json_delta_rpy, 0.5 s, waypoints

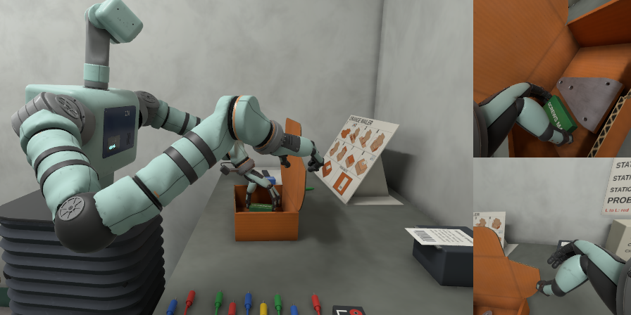R 592 -183 216, 11 73 -68, 99 -12 3, 35, tips 13 15 104, 17 63 105, 3 63 105. L 503 68 23, 0 0 -100, -99 12 0, 65, tips 13 -1 105, 18 -79 105, 4 -80 105. Base. Camera 537 -852 368, -12 97 -20, 99 12 0

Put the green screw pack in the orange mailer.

{"right": {"position": {"x": 0.0, "y": 0.0, "z": -0.1}, "rotation": {"roll": -0.1, "pitch": 0.0, "yaw": 0.0}, "grip": 0.45, "thumb": {"thumb_x": 0.2, "thumb_y": -0.2, "thumb_z": 0.0}, "index": {"index_x": -0.1, "index_y": -0.1, "index_z": 0.0}, "middle": {"middle_x": 0.0, "middle_y": -0.1, "middle_z": 0.0}}, "left": {"position": {"x": -0.5, "y": 0.7, "z": -5.5}, "rotation": {"roll": 0.0, "pitch": 0.0, "yaw": -0.1}, "grip": 0.63, "thumb": {"thumb_x": 0.5, "thumb_y": -5.5, "thumb_z": 0.5}, "index": {"index_x": -0.5, "index_y": 3.5, "index_z": 0.5}, "middle": {"middle_x": 0.0, "middle_y": 1.5, "middle_z": 0.0}}, "base": {"forward": 0.1, "left": 0.0, "turn_left": 0.0}}
